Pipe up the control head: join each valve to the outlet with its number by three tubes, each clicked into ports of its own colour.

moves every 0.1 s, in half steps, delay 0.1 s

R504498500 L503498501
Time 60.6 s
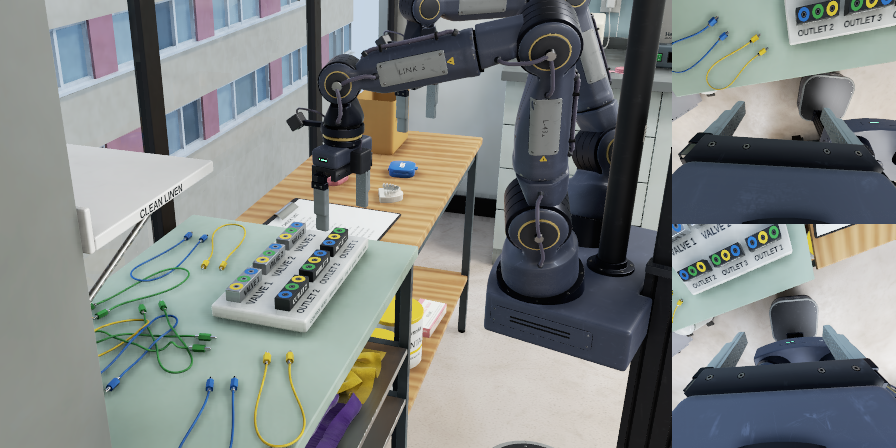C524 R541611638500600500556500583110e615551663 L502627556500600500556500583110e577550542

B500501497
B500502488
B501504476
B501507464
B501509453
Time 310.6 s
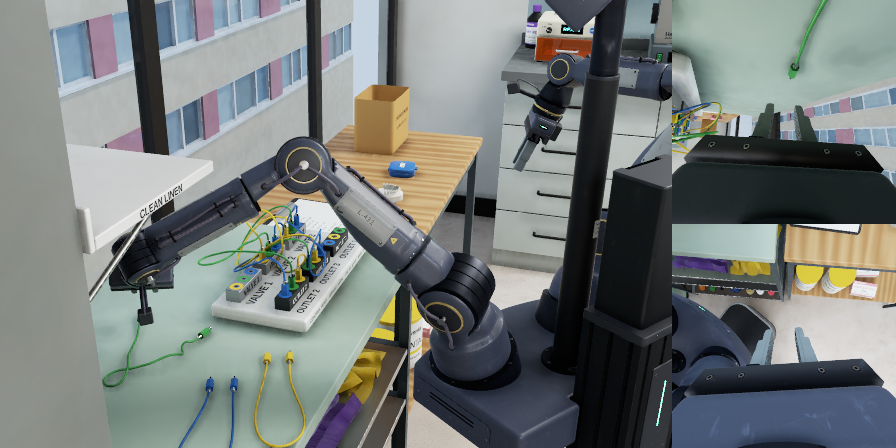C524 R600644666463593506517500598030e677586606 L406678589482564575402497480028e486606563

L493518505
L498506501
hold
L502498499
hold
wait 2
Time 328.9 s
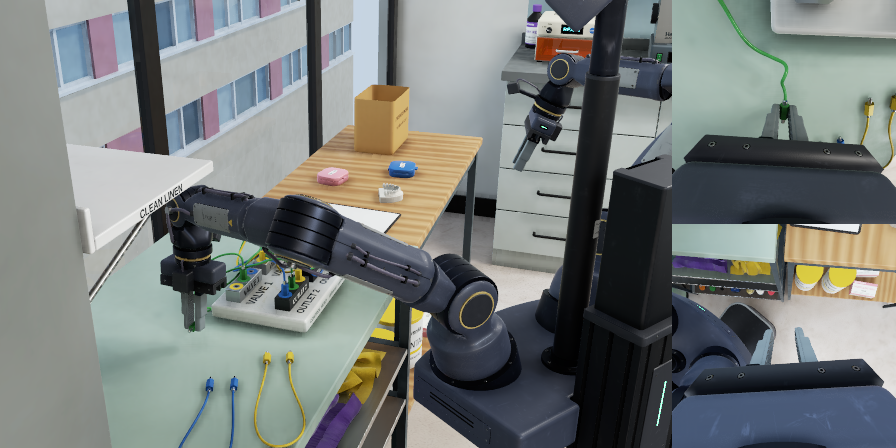C524 R600644666463593506517500598030e677586606 L434686564495600491590500456012e488613513

L480504474497564503500
L480506472497564503500
L483512475497556503500
L484520476497548503500
L489528485497532503500
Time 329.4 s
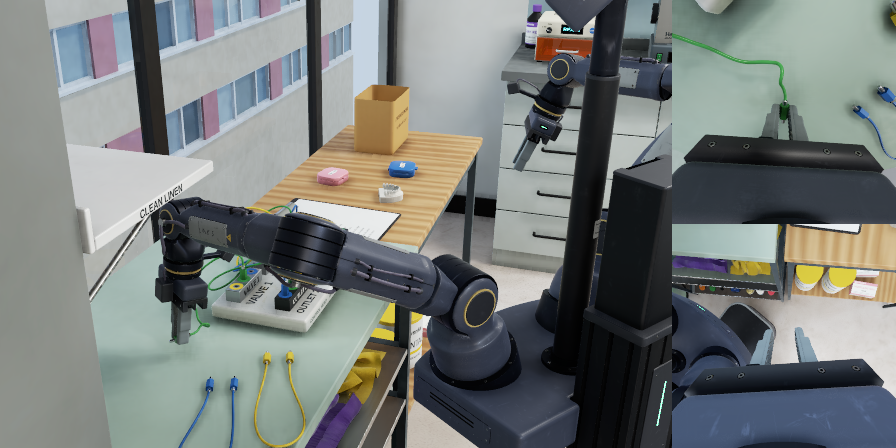C524 R600644666463593506517500598030e677586606 L428688557488599494552501415012e489617506

L495532493498514501500
L498522496
hold
hold
hold
L503498501500502500510
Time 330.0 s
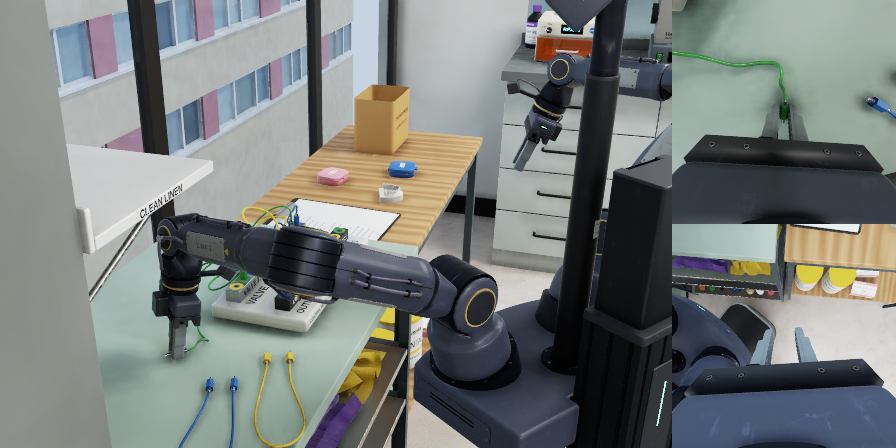C524 R600644666463593506517500598030e677586606 L427694555487599494543500410012e488621504

L503498501500502500509
hold
hold
hold
hold
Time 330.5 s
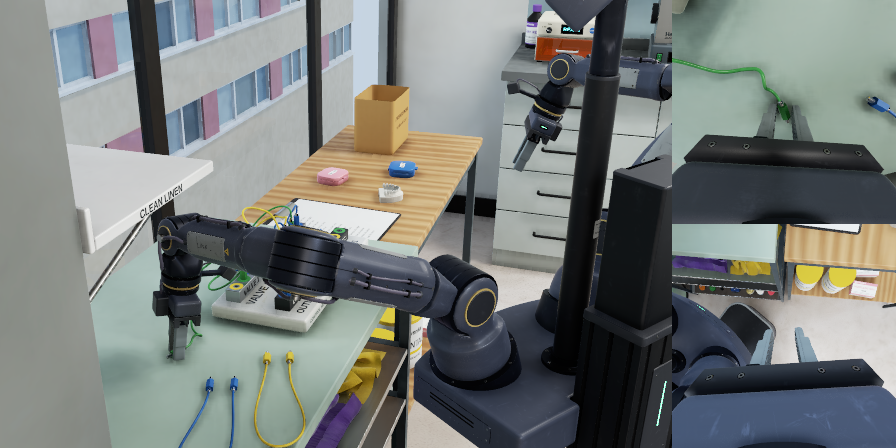C524 R600644666463593506517500598030e677586606 L427694556487599494542500409021e488621504

hold
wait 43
L502490499499500503500
L503476501499500507500
L503468501494500516500
L504472500487500527500
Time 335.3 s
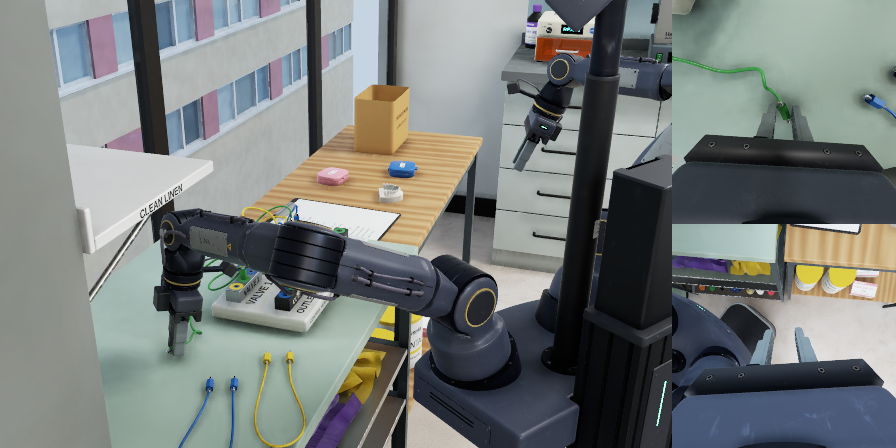C524 R600644666463593506517500598030e677586606 L427691556483598493542500409021e489619504

L505476502481500538500
L507480501479500543500
L508478503478500546500
L510478502478500546500
L509480505483500542507
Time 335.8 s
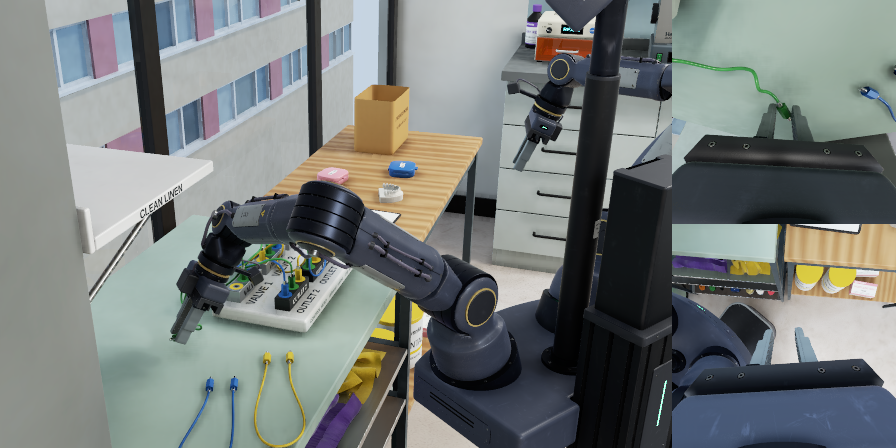C524 R600644666463593506517500598030e677586606 L428685556448582476542499409021e496607508

L508482503488500533500
L507486501491500521500
L504492500495500509500
hold
hold
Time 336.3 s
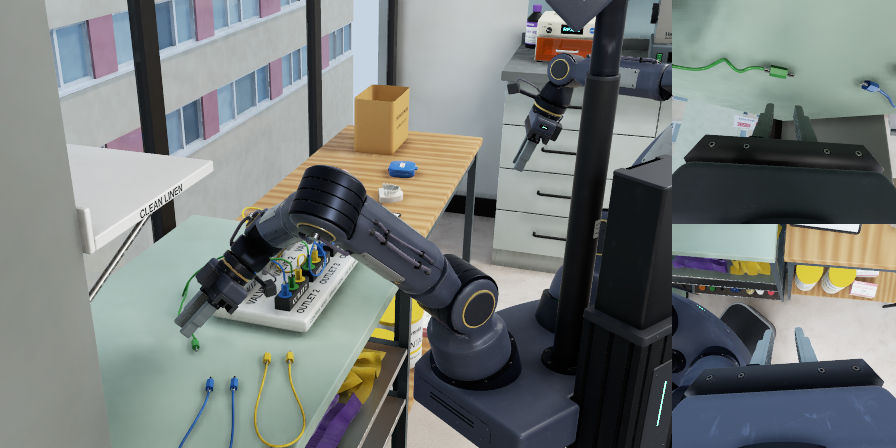C524 R600644666463593506517500598030e677586606 L430681557432567469542500409028e497603513

hold
hold
L506500508505488496512
L510500518508472494500
L513500525511456491500
L513500527512446488500
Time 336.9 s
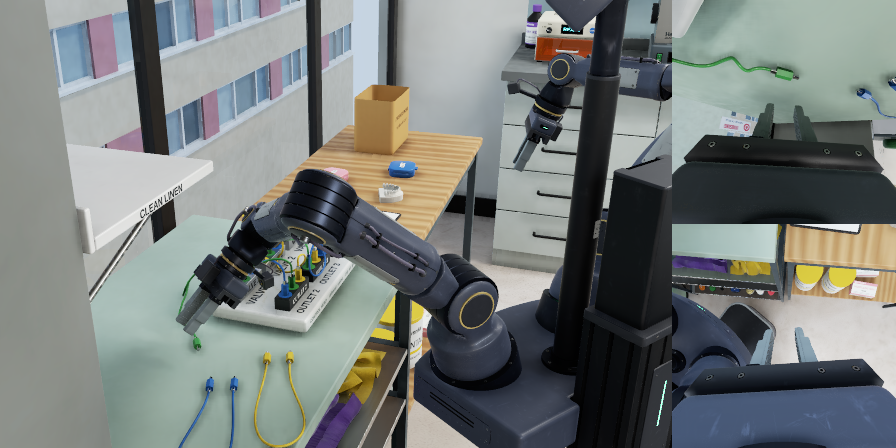C524 R600644666463593506517500598030e677586606 L431682559439570463554502416031e493605515

L513500527511442489500
L514500524507440491500
L514500524506440493500
L514500524502442495500
L514498522498452496500
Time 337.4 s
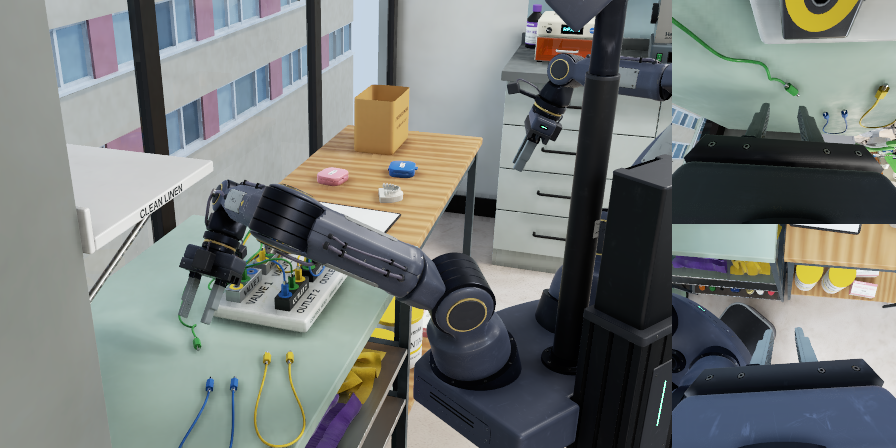C524 R600644666463593506517500598030e677586606 L434682567472578444591502458040e480615528

L511498521497464499500
L506498510498480501500
L503500503
hold
hold
L502498499
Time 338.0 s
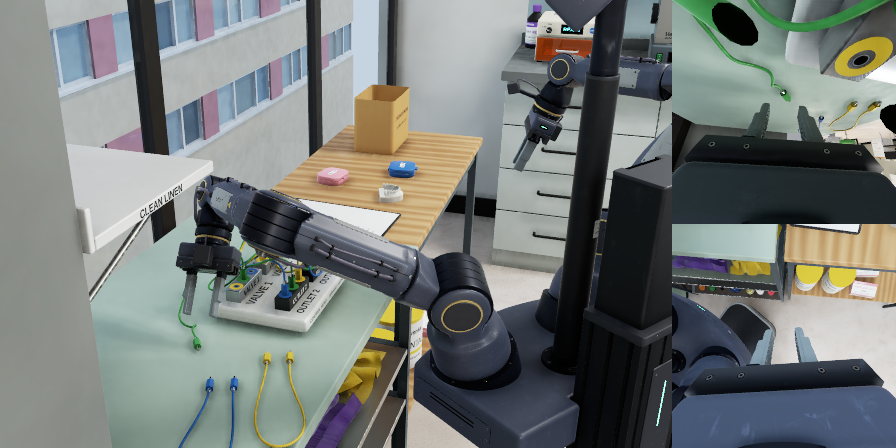C524 R600644666463593506517500598030e677586606 L436682570487578438598500479040e476621537

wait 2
L500508485
L498520470502500499500e505496481
L498530464
L500534470
L500536480
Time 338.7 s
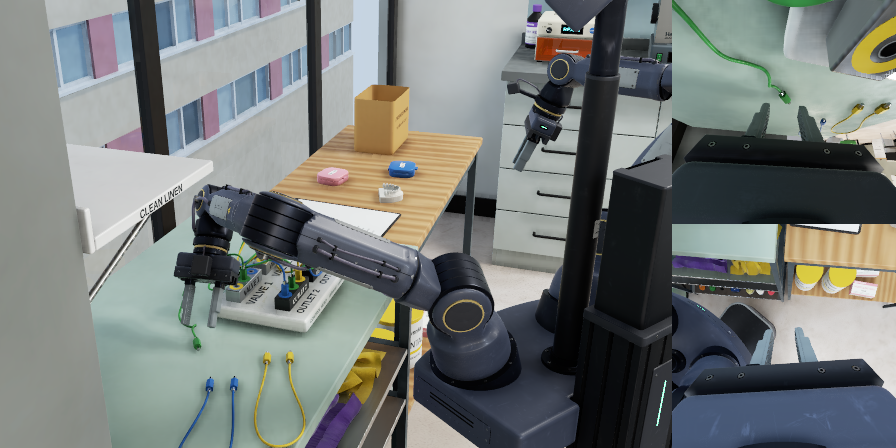C524 R600644666463593506517500598030e677586606 L435686565487578439598500479040e476621533

L501530491
L501516497
hold
L502500499
L502500499500500500460
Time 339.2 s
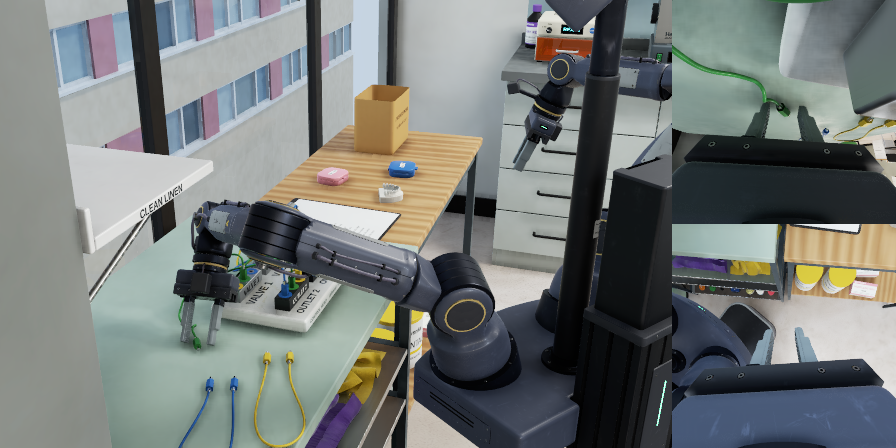C524 R600644666463593506517500598030e677586606 L435693563487578439598500479040e475623532

hold
hold
hold
hold
hold
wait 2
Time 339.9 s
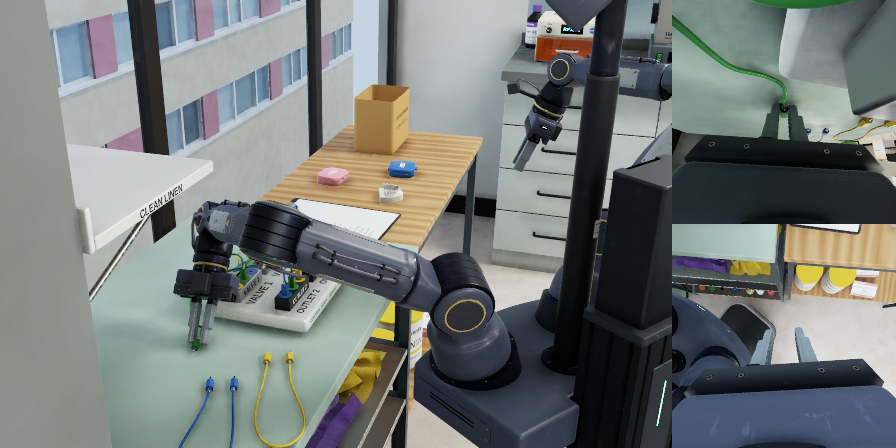C524 R600644666463593506517500598030e677586606 L435693563487578439598500479012e475623532

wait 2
L501474497503498501500
L502446499507496501500
L505414502518492506500
L510396509528486510500
L520388522536482513500
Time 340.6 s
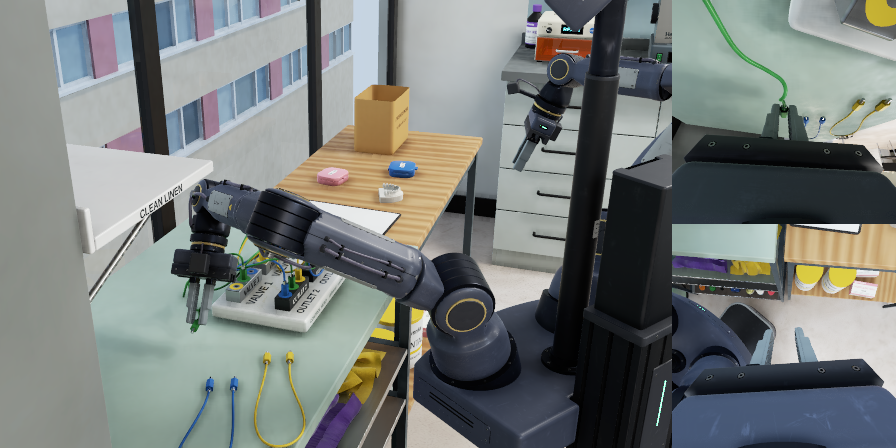C524 R600644666463593506517500598030e677586606 L436679563487583446599505484012e479617529

L532396534538482514500
L541410546541480515500
L549418555546478516500e562444478
L555430564545480514500e563448480
L559438569545480514500
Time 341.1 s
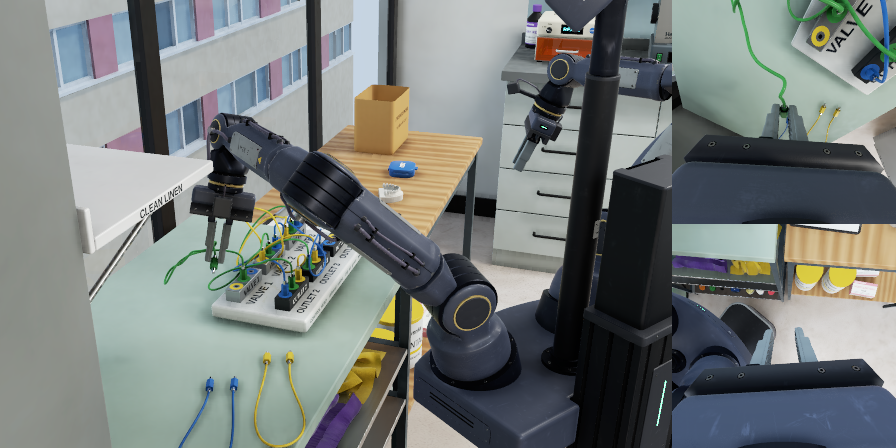C524 R600644666463593506517500598030e677586606 L445654575481596479598521508012e494601521

L561446574543478515500
L567452578540478514500
L573462582537478511500e547470498
L577472585535478511500e533480501
L577486587533480512500e524484505
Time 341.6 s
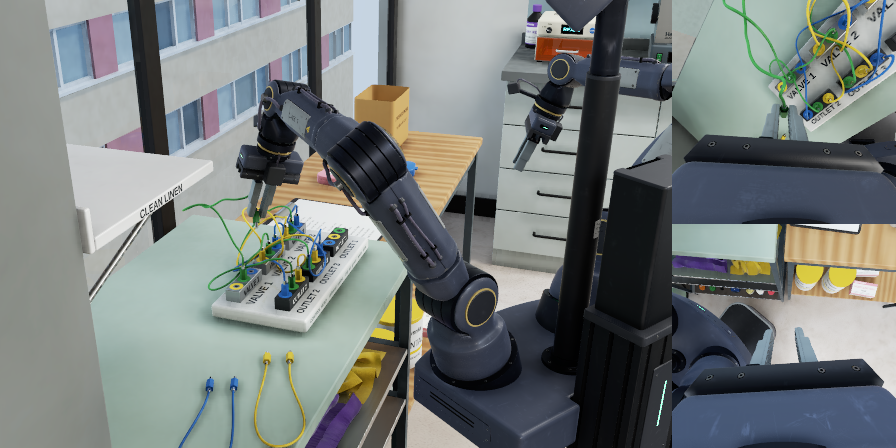C524 R600644666463593506517500598030e677586606 L464641597470595509590525536012e511589519

L582496587535480511500e524484512
L584506586534480510500e531478522
L581514585534480510500e543470536
L581518590532480510500e564460554
L578522589532482510500e588456570
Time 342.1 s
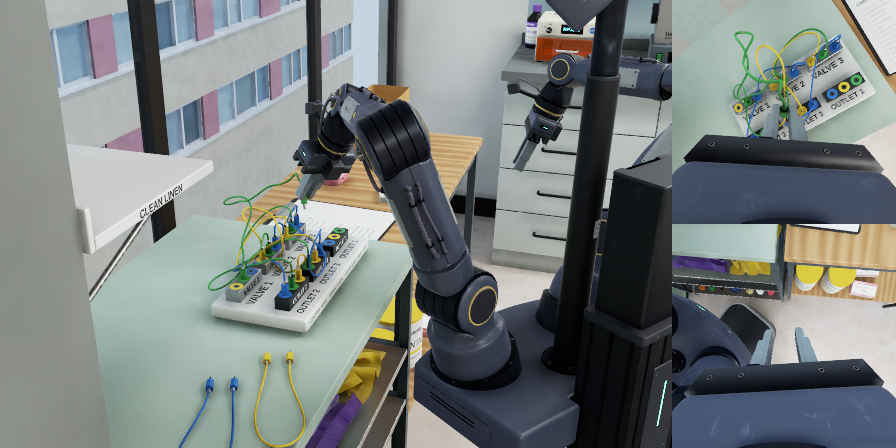C524 R600644666463593506517500598030e677586606 L485643621456585530578519560012e520583525

L575526592532482510500e613460585
L568534591530482509500e626472604
L558544593527484508500e634490618
L546556594525486509500
L521568582523486508500
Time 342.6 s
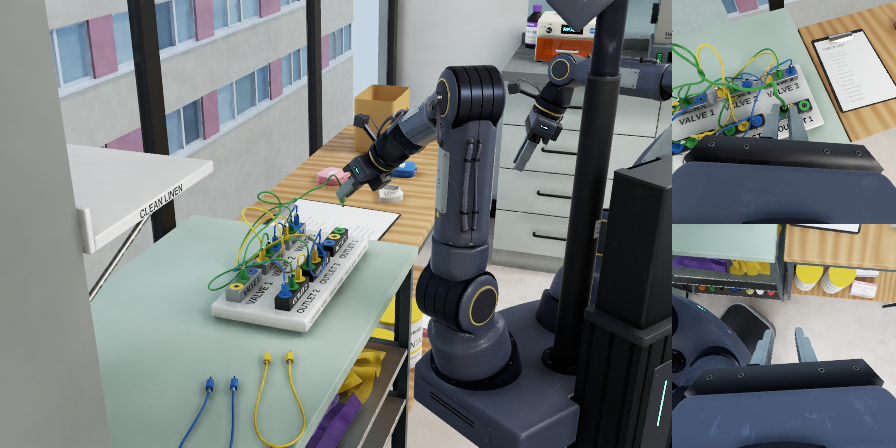C524 R601644666463593507517500598030e677586606 L504653646443570542565507576012e552574551

L500576572520488507500
L481562547512494504500
L476540525
L482520510503502501500
L492506501
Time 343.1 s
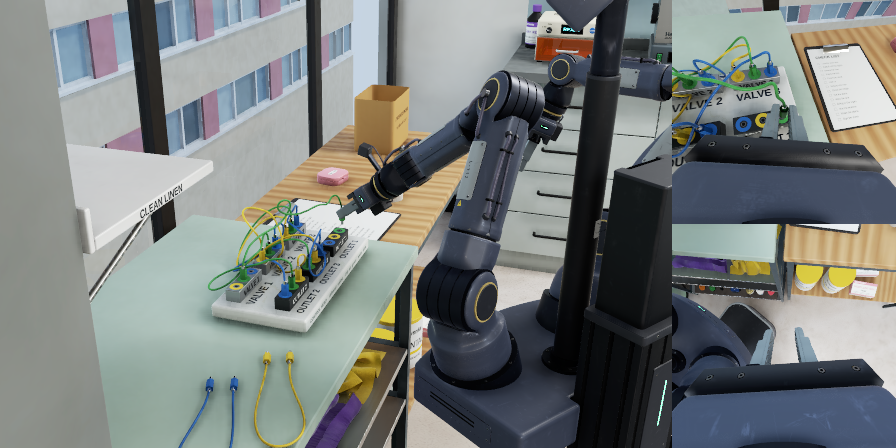C524 R601644666463593506517500598030e677586606 L502670660438563546559500581012e574585581

hold
hold
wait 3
L497498497
hold
hold
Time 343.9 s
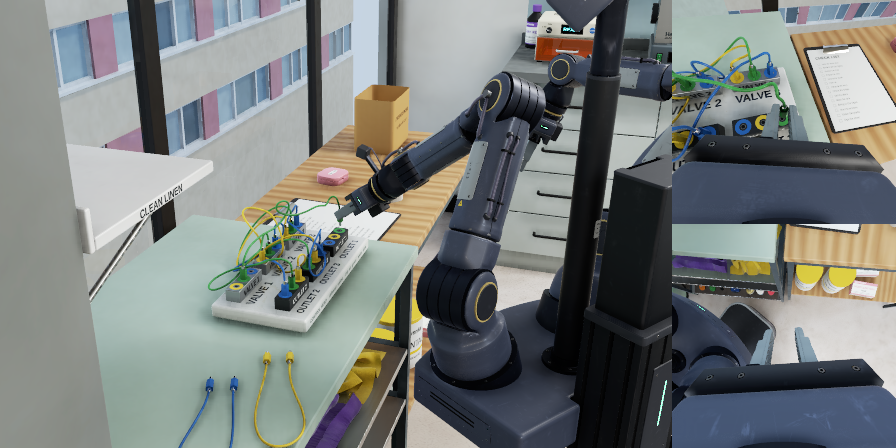C524 R601644666463593506517500598030e677586606 L501670660437563546560500580012e575586583

hold
hold
L498506496
L497512497
L497512497
L498510496
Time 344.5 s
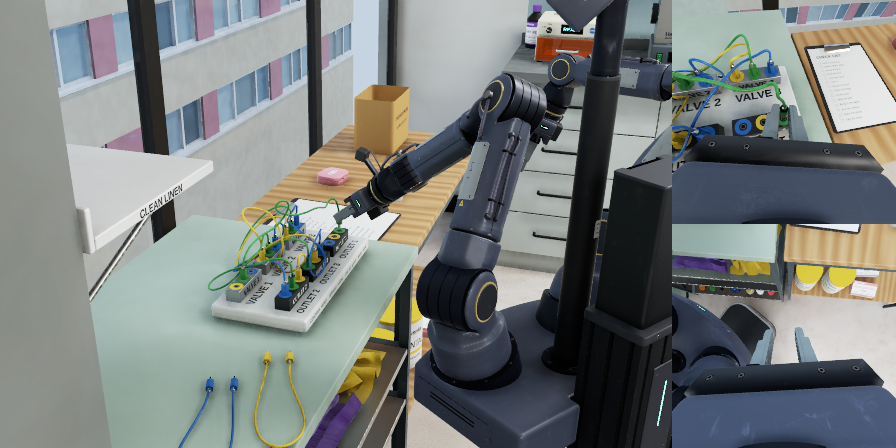C524 R601644666463593506517500598030e677586606 L501672660437563546560500580012e576587584

L499508498
L499510498
L498514496499498498500
L500518496498498496500
L500524494498500494500
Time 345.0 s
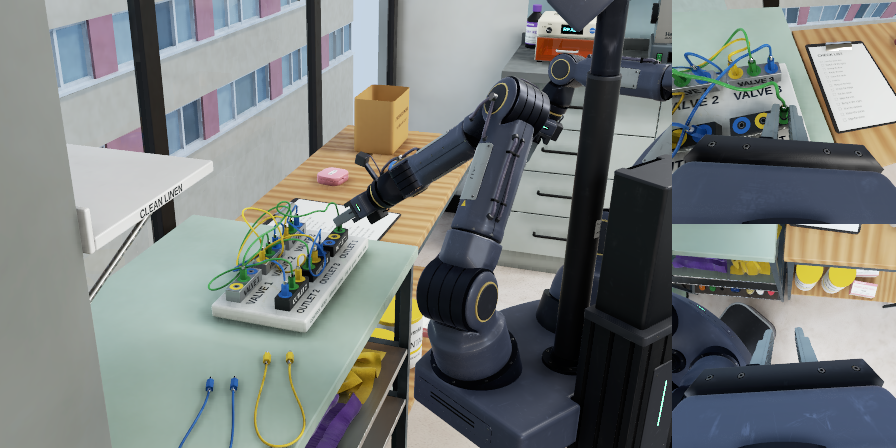C524 R601644666463593506517500598030e677586606 L501674660437562546559500581012e578589586

L500528494495500493500
L500534494492500492500
L500536494
L499536492492500492500
hold
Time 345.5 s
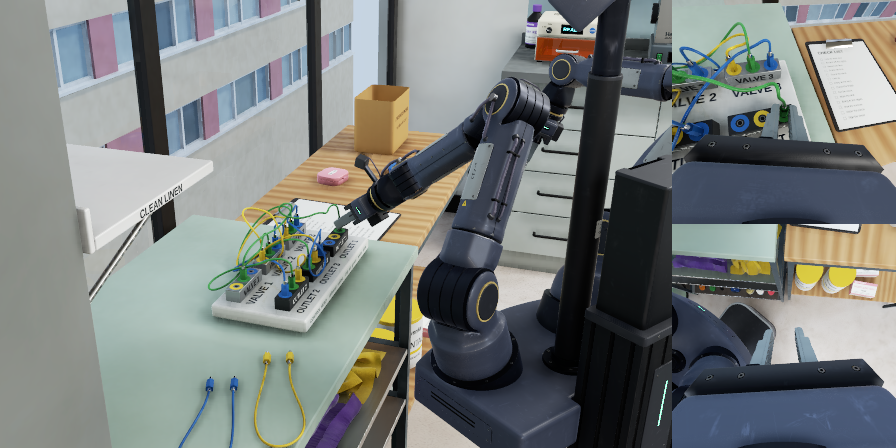C524 R601644666463593506517500598030e677586606 L501676660438563547560499580012e578590587

hold
hold
L498518494494500496500
L498510494497500499500
L497504497
L497498497498498501500
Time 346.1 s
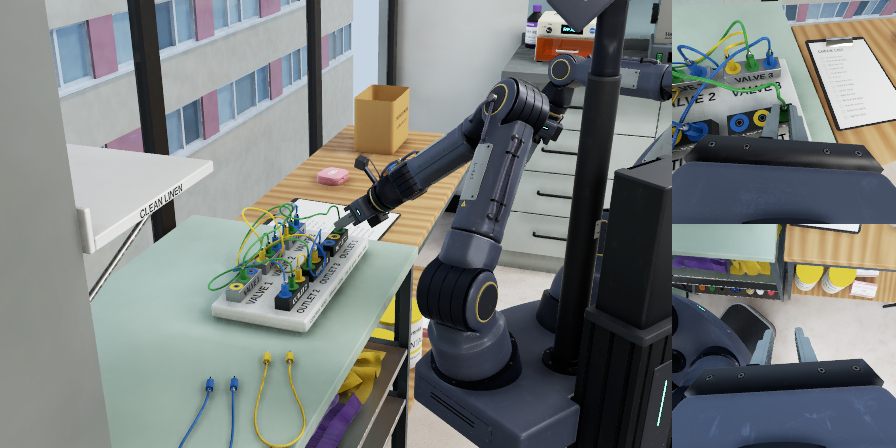C524 R601644666463593506517500598030e677586606 L501676660438563547560499580012e578590587

hold
hold
L497498497500500500510
L497498497500500500509
hold
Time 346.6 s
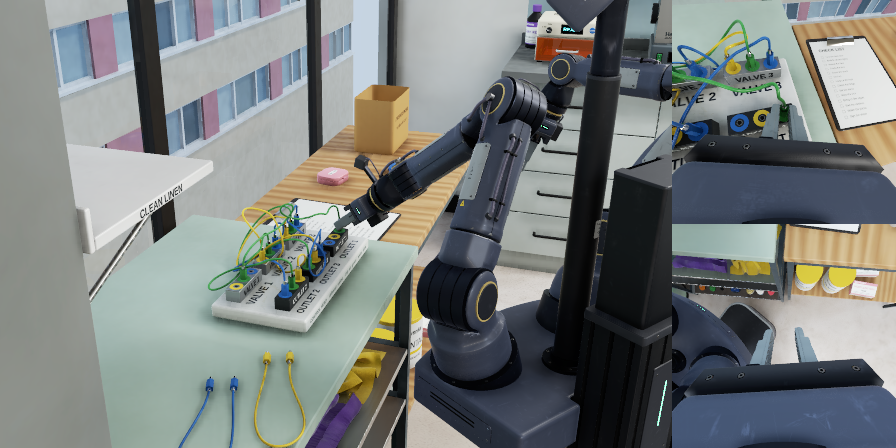C524 R601644666463593506517500598030e677586606 L501676660439564546560500580012e577589587

hold
L502496495
L514482488
L528464480501500497500
L533444465504498490500
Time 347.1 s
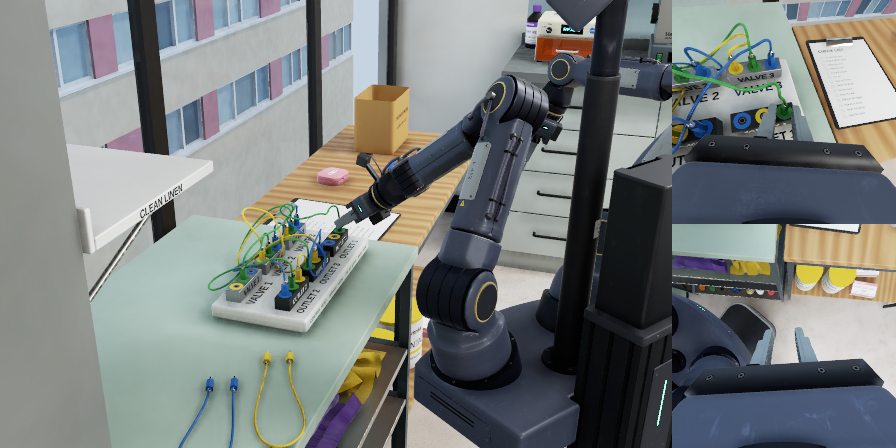C524 R601644666463593506517500598030e677586606 L503673659438564546560500580021e577588585

L531428450507494480500
L511428439510492466500
L490434435510490457500
L473442435512488452500
L465448437513488447507
